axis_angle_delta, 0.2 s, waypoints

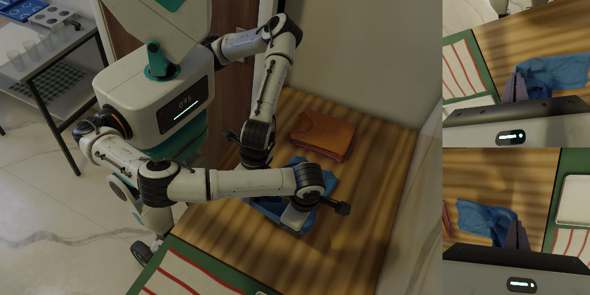R 572 -34 162, -1 15 -99, 8 -99 -15, 2. L 420 -46 162, 0 -1 -100, -7 100 -1, 4. Base. Camera 706 -500 1013, -42 49 -77, 77 64 -1

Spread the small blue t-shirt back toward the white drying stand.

right position: 0.1 -1.8 -1.9; rotation: -0.99 -0.11 0.01 1.8; gripper: 0.2
left position: 0.2 -1.9 -2.0; rotation: 0.48 -0.87 -0.09 0.4; gripper: 0.5
base: 0.0 0.0 0.0
